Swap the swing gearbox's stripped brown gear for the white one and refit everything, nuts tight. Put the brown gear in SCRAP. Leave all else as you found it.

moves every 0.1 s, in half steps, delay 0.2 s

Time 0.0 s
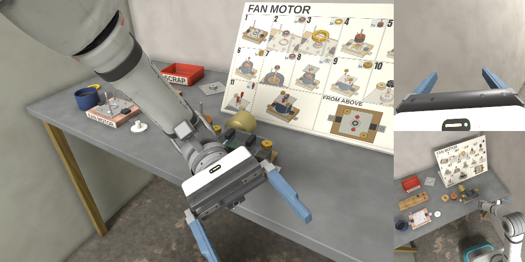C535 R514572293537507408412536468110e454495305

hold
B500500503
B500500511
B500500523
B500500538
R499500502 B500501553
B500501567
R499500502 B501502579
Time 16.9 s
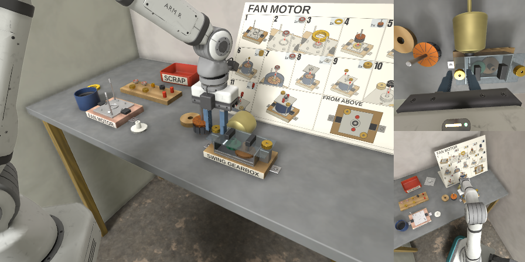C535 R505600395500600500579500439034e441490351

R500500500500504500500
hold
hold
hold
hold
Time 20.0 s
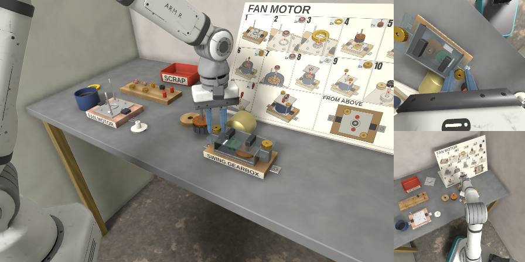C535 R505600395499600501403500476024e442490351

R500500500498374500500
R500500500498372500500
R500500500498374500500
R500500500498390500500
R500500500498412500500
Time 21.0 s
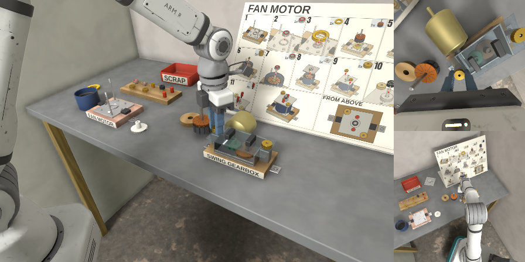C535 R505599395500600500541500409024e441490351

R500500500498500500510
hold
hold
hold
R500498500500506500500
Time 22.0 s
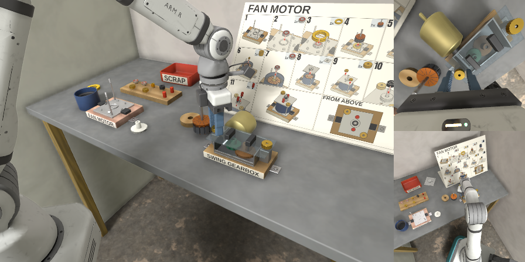C535 R505599395500600500520500402034e441490351

R500500500500628500500
R500500500500628498500
R500500500500628498500
R500500500500626498500
R500498500500628498500
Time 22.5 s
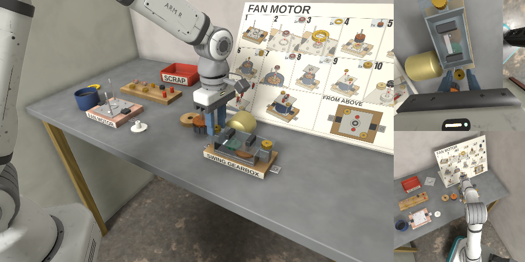C535 R505599395500600500424500435034e441490351

R500500500500628498500
R500500500502628500500
R500500500502626500500
R500500500500626500500
R500500500500628498500
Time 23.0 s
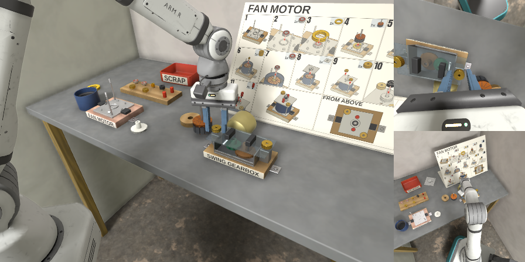C535 R505600395500600500408500540034e441490351

R500500500500628498500
R500498500500628498500
R500498500500626500500
R500500500500626500500
R500500500502628498500
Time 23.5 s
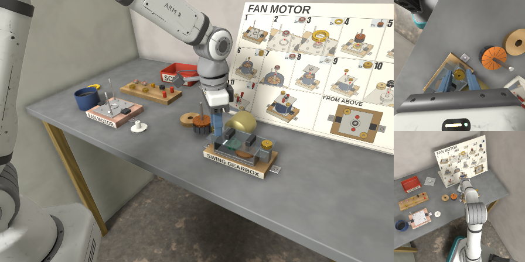C535 R505599395500600500496500600034e441490351

R500500500500628498500
R500500500500628498500
R500500500500628500500
R500500500502628498500
R500498500500626498500
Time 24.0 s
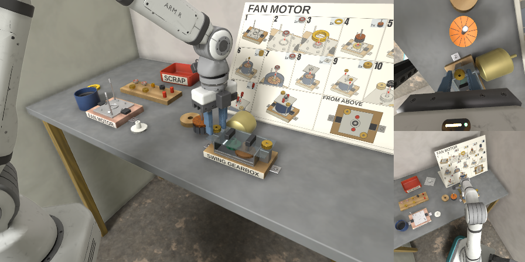C535 R505599395500600500588500547034e441490352

R500500500500624498500
R500500500500610500500
R500500498500588500480
R500500500500552498500
R500500500
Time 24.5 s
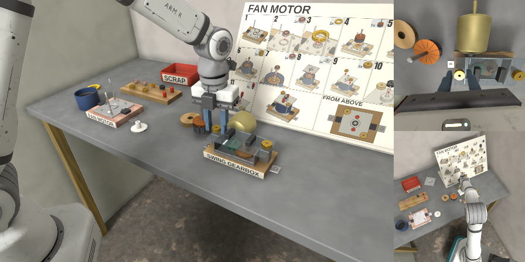C535 R505600395500600500584500445034e441490351

R498500500500504500500
hold
hold
R500498500500494500500
R500498500500466500500
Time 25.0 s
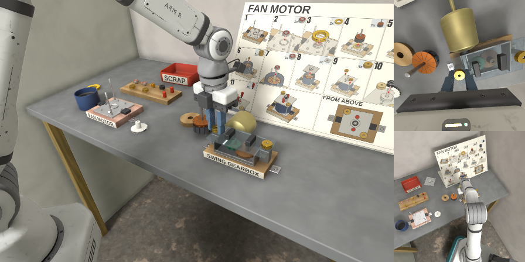C535 R505600395500600500568500427024e441490351

R500496500500434502500
R500496500500404502500
R500496500500386502500
R500496500500376502500
R500496500498372502500
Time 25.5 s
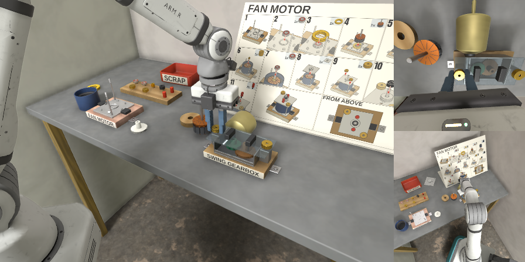C535 R505600395501600500592499460024e441490351

R500496500498372502500
R500496500498372502500
R500496500496372503500
R500496500496372503500
R500496500496374503500
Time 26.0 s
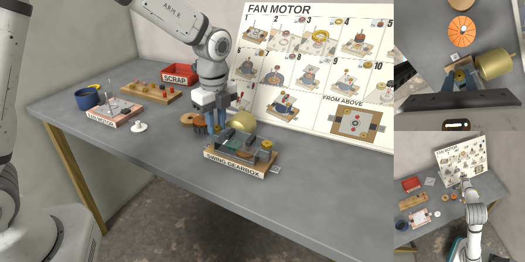C535 R505600395501600501577499564024e441490351

R500496500496374503500
R500496500496372503500
R500496500496372501500
R500496500496372501500
R500496500496372501500
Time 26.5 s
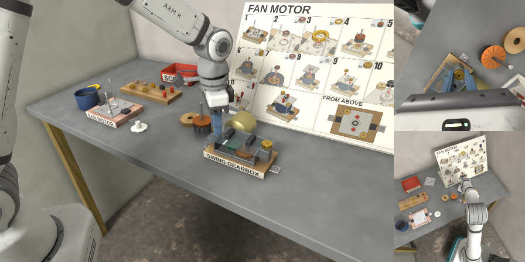C535 R505599395500600502476498597024e441490351

R500496500496372499500
R500496500496372499500
R500496500498372498500
R500496500498372498500
R500496500498374498500
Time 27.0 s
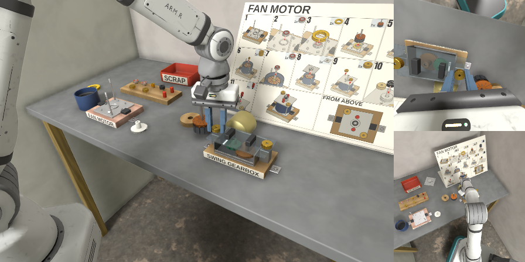C535 R505599395499600501402499520024e442490351

R500496500500374498500
R500496500500372500500
R500496500500372500500
R500496500500372500500
R500496500500376500500
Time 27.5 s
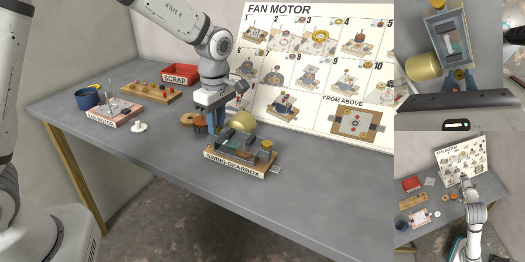C535 R505599395499600500439500421024e442490351

R500496500500390500500
R500496500500412500500
R500492500500448500500
R500490500500480500500
R500490500500496500500
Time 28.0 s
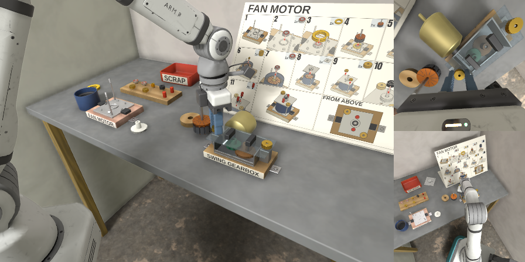C535 R505599395500600500533500406024e441490351

hold
hold
R500490500500500500510
hold
hold
hold
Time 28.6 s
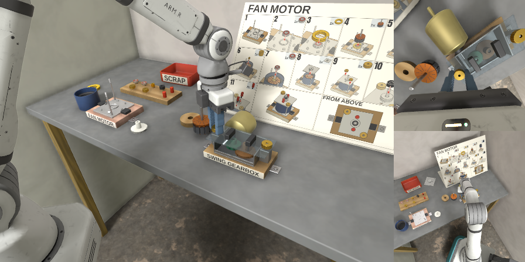C535 R505599395500600500542500409024e441490351

hold
hold
R498502498500518500500
R498506498500546500500
R500506500500578500500
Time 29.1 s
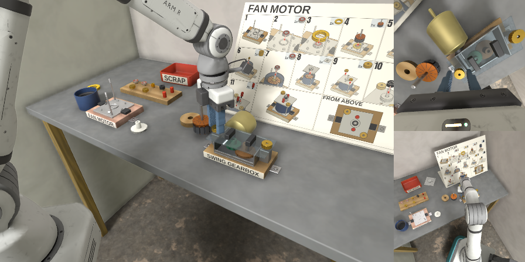C535 R505598395500600500541500409034e441490351

R500504500500604500500
R500500500500618500500
R500500500500622498500
R500500500500622498500
R500500500500622498500
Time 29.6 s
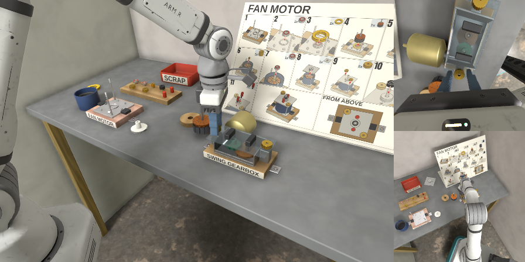C535 R505599395500600500463500407034e441490351

R500500500500622500500
R500500500500622500500
R500500500500622500500
R500500500500622498500
R500500500500622498500
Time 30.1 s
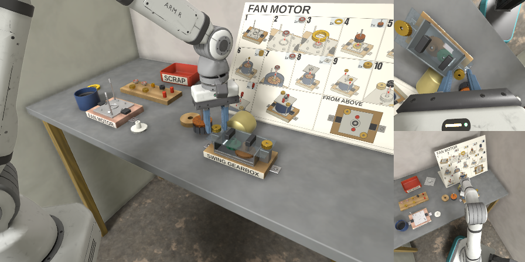C535 R505599395500600500401500489034e441490351

R500500500500622498500
R500498500500614500500
R500498500500598500500
R500500500500568500479
R500500500500534498500
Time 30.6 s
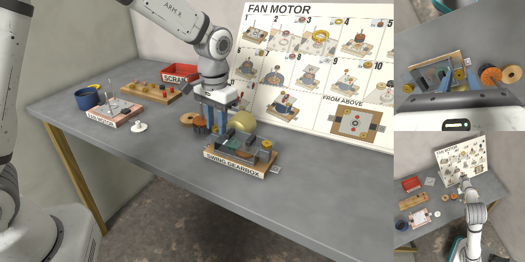C535 R505599395500600500439500580034e441490351

hold
hold
hold
hold
R500498500500482500500
R500498500500454502500
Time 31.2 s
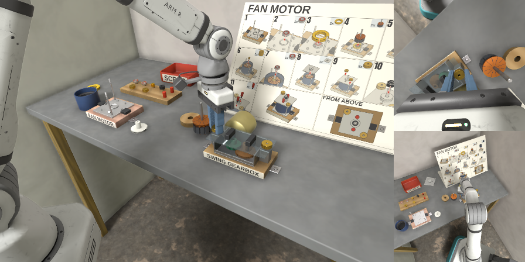C535 R505599395500600500459500591024e441490351

R500496500500422502500
R500496500500396502500
R500496500500382502500
R500496500500378502500
R500496500500378502500
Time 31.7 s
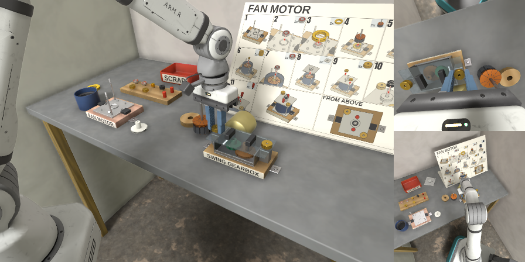C535 R505599395500600500421501561024e441490351

R500496500498378502500
R500496500498378502500
R500496500498378502500
R500496500498378502500
R500496500496378503500
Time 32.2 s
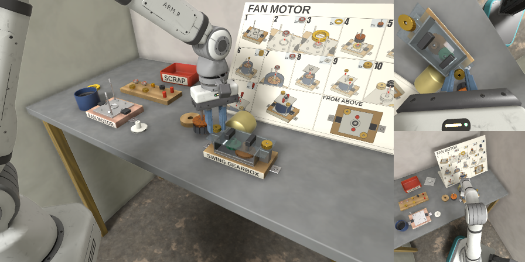C535 R505599395501600501409501460024e441490351

R498500500498378502500
R498500500500378502500
R500500498500386502500
R500500500500402500500
R500500500500432500500
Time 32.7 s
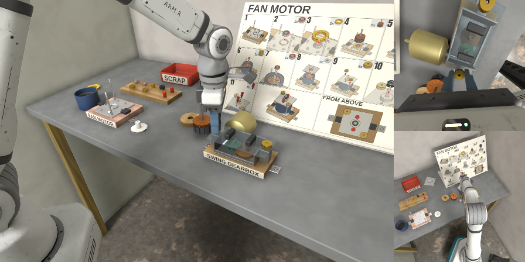C535 R505599395500600500492500400024e441490351

R500496500500466500500
R500494500
R500496500
hold
hold
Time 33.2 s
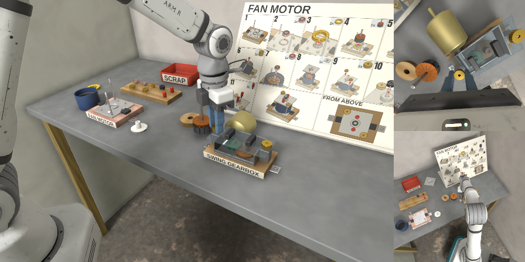C535 R505598395500600500541500409024e441490351

R500484500500510500500
R498468498500526500500
R495460493500562500500
R490466483500596500500
R482482472500614498500
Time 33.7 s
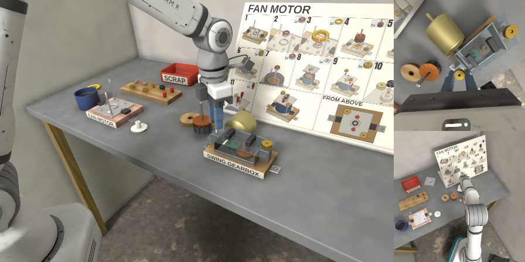C535 R505594395500600500530500405024e440489350

R473500461500618498500
R468514454500618498500
R467522452500618500500
R468528454500620500500
R470534460500620500500
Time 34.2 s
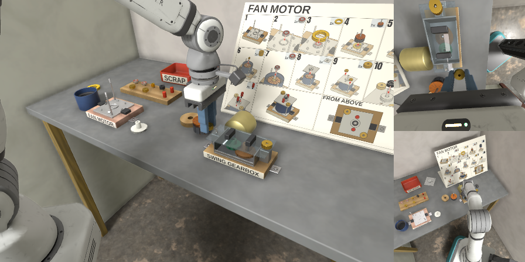C535 R499593386500600500436500423024e433485345

R475538465500620500500
R480544472500618500500
R485550480500618500500
R488554485500616500500
R493552491500604500500
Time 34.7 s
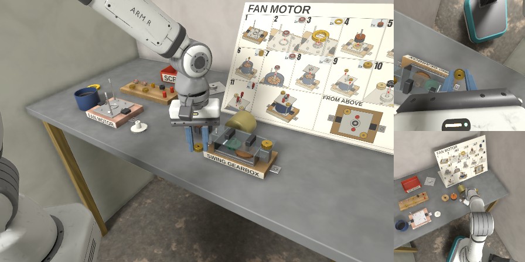C535 R492603377500600500402500517024e431484342

R497546496500584498500
R500538500500548500500
R500528500500518500500
R500514500
hold
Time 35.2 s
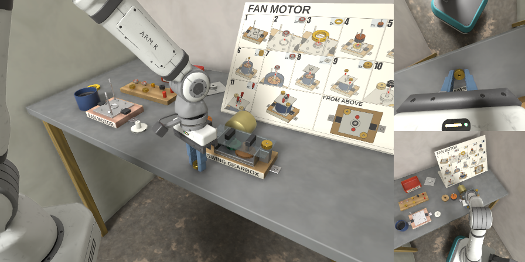C535 R491614376500600500436500577024e438487345

R498502500
hold
R498502500500500500510
hold
hold
hold
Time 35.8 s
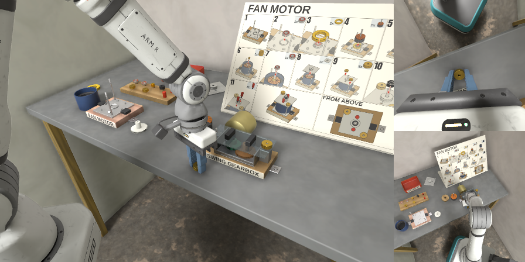C535 R491615376500600500436500577026e438487345

R500496500500500500507
R502484500500502500500
R502468500500510500500
R504450499500546500500
R508438499500586500500
